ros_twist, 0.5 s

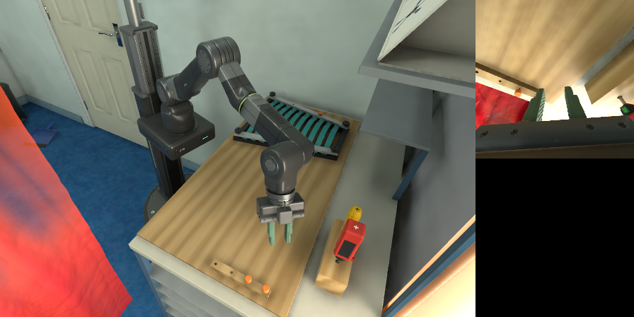R 807 -184 112, 27 -18 -95, 55 83 0, 32. Base. Camera 1010 -538 745, -53 52 -67, 69 72 1

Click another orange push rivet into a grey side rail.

twist: {linear: {x: 0.077, y: -0.170, z: 0.003}, angular: {x: -0.04, y: -0.03, z: -0.14}}
gripper: {position: 0.032}
cmd_vel: {linear: {x: 0.000, y: 0.000}, angular: {z: 0.000}}
